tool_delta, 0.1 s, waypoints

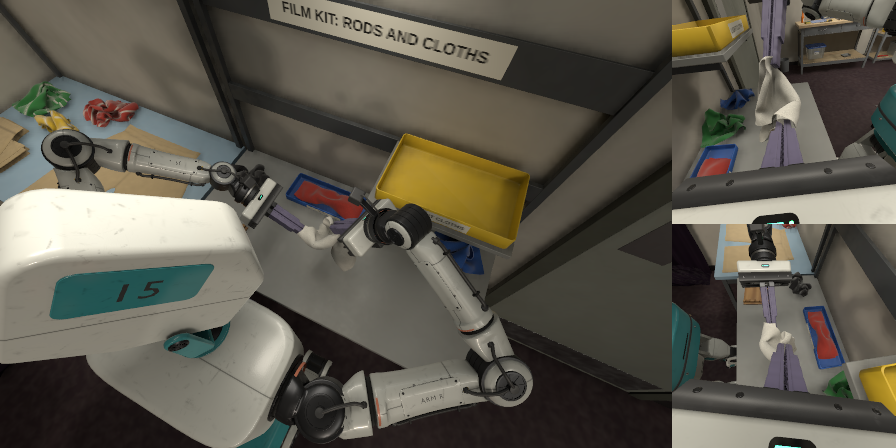R -3 653 360, -47 78 42, 67 0 74, 3. L -91 737 391, 79 49 -37, -41 -4 -91, 2. Base. Camera 973, -1 87 49, 100 1 0

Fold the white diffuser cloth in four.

R463496506503514497502 L526500476499473505502 B500500500
